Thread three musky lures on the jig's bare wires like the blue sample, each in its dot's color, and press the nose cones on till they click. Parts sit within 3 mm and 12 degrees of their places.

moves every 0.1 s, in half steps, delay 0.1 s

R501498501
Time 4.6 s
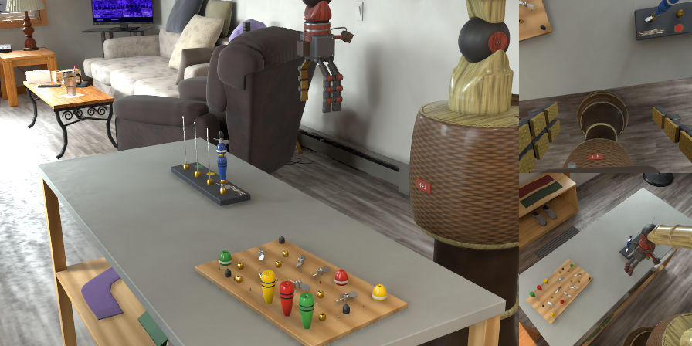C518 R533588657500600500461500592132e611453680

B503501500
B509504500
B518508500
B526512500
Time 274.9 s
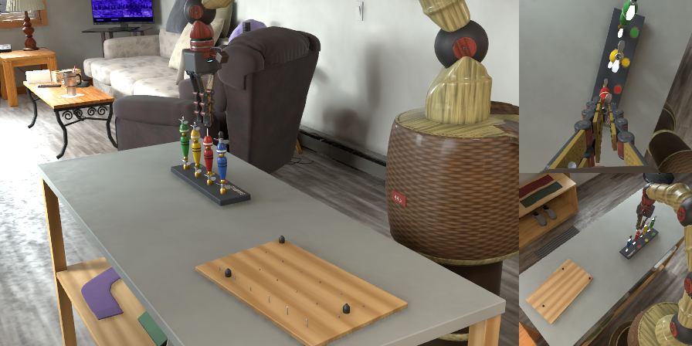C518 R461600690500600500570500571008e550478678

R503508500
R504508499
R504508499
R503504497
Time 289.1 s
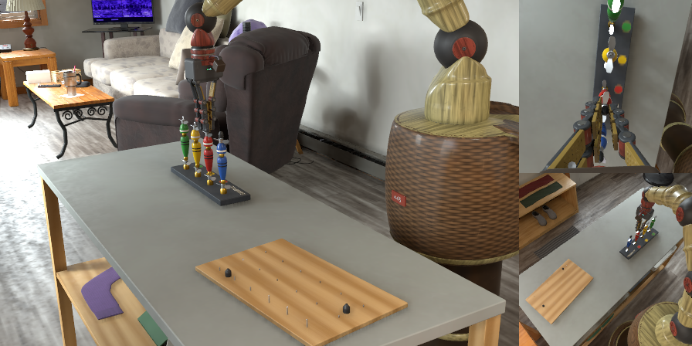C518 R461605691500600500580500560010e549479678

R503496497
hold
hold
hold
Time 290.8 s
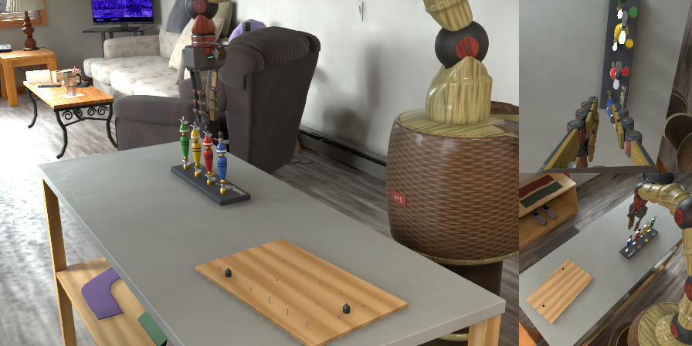C518 R463595674500600500581500559022e554474670

R516518395
R516520395497502500500
R516524395497502500500
R516526395
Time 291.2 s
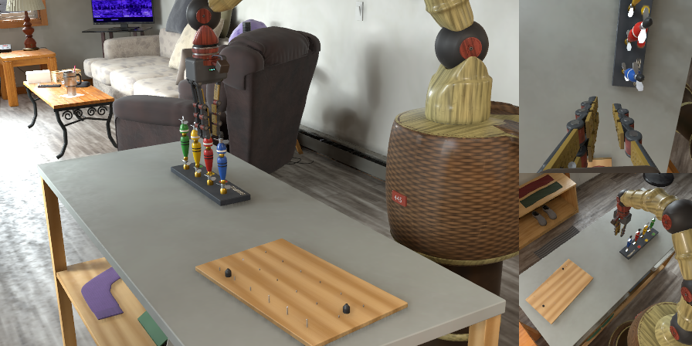C518 R466600651500600501582500558022e554475660

R516528395499504501500
R516528398
R516528398
R515528399497502500500
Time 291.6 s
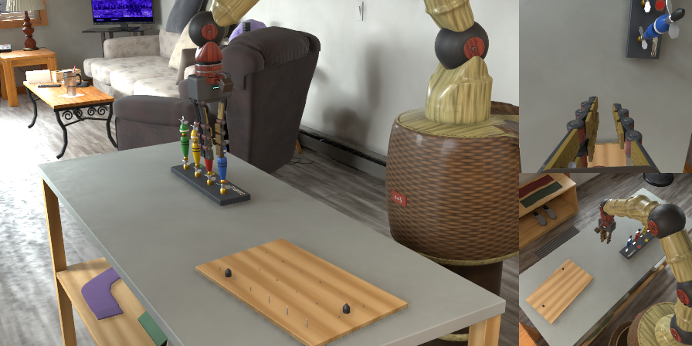C518 R469607628500600501583500556022e553478649

R515530399
R515530399499502501500
R515530399500502500500
R515532399
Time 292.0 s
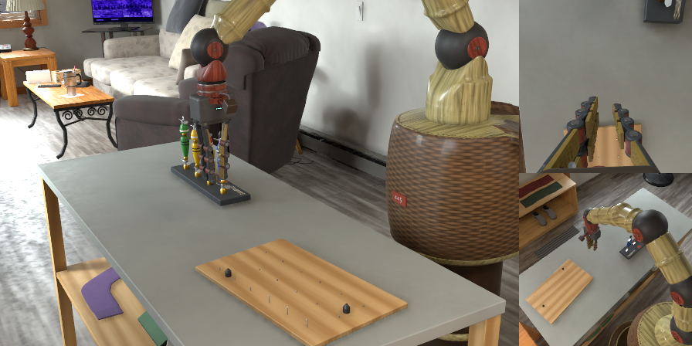C518 R472614606500600501584500555022e551483638

R515532399497502500500
R515534402
R513534404499502501500
R515536405499502501500
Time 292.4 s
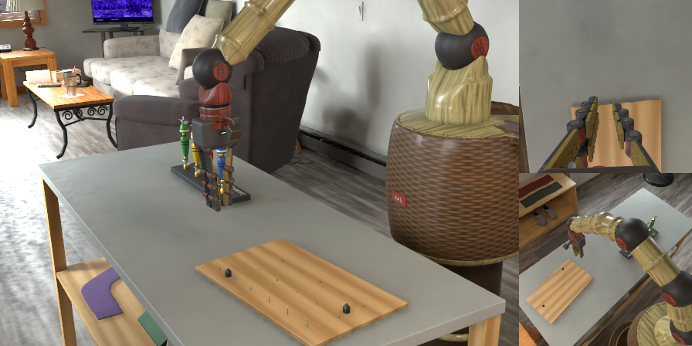C518 R475622583500600501584499553022e549491625

R514536407
R512536414497502500500
R511534429
R508530446496502501500
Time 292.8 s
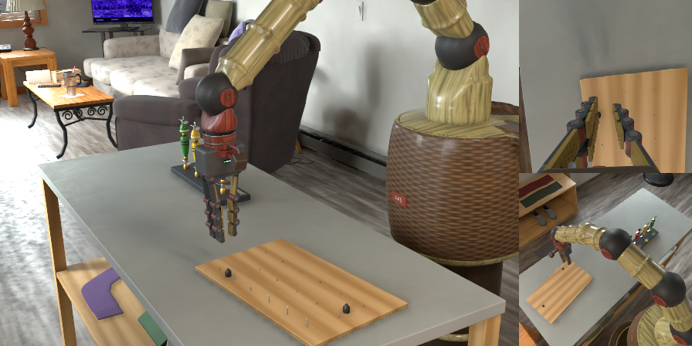C518 R477630563501600501585499552022e548502613

R505522466497502503500
R504516484
R503508497
hold
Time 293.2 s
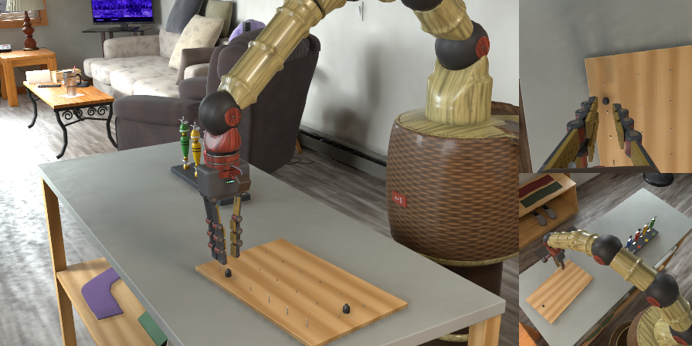C518 R479636554500600501586500551022e548508608

hold
hold
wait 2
R501496504
R500496506
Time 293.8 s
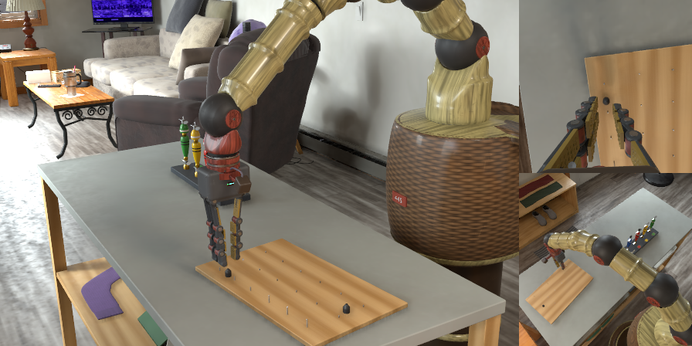C518 R479637553500600500586500551022e548508608

hold
hold
hold
R501516504
